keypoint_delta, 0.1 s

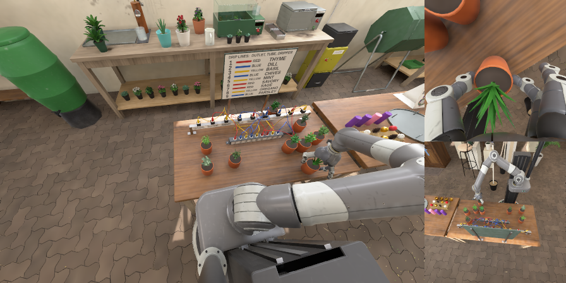R 616 797 365, 0 100 0, 86 0 -52, 72, tips 0 -52 176, 30 98 175, 0 43 174, -30 98 175. Base. Head -12 56. Camera 863, 0 83 56, 100 0 0

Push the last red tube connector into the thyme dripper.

R499497500513499493488499508t500513499i500496501m500483496r500499500 B500500500
